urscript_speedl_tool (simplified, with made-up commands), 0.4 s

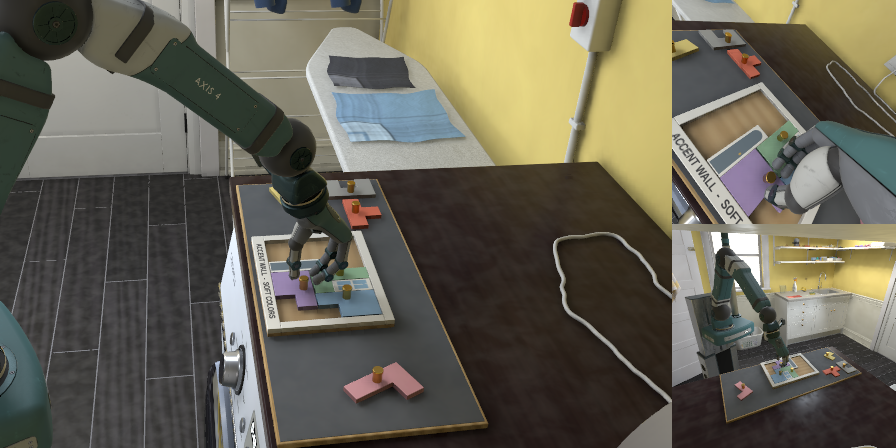R -6 711 993, -31 95 -3, 89 30 35, 20, tips 15 29 125, 24 65 125, 7 64 125. Base. Camera 1809, 3 53 85, 100 -5 0

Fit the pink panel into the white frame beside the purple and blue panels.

speedl(in_tool([-0.076, 0.004, -0.032, 0.20, 0.59, 1.04]), a=5)
rq_move(202)
set_thumb([0.000, 0.000, 0.000])
set_index([0.000, 0.000, 0.000])
set_middle([0.000, 0.000, 0.000])
set_base([0.000, 0.000, 0.000])
